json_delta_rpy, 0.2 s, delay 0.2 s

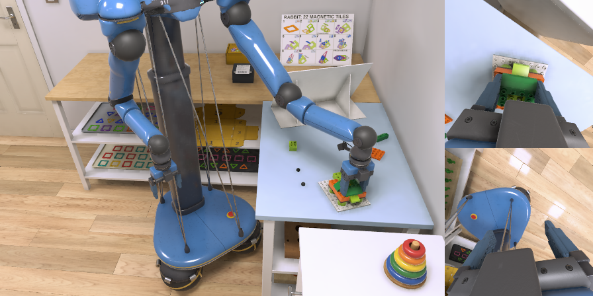R 179 -213 734, 0 0 -100, 0 -100 0, 94. L 670 281 828, 0 0 -100, -34 -94 0, 62. Base. Camera 1236 -593 1756, -68 42 -60, 55 83 -5

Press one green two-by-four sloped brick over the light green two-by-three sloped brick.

{"left": {"position": {"x": -0.2, "y": 0.0, "z": 1.2}, "grip": 0.79}}
